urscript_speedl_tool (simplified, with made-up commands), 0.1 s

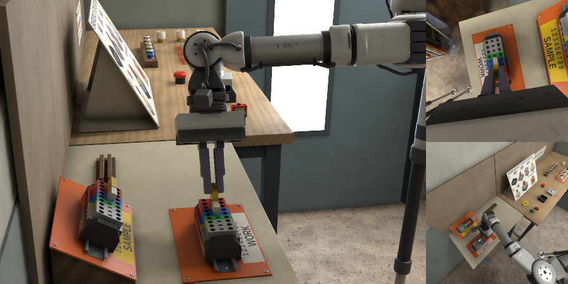R 4 452 917, 8 88 -48, -99 0 -16, 9. Base. Camera 539, 0 38 93, 100 -1 0

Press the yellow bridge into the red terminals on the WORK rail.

speedl(in_tool([0.020, 0.000, -0.042, 0.00, 0.00, 0.00]), a=5)
rq_move(254)
set_base([0.000, 0.000, 0.00])
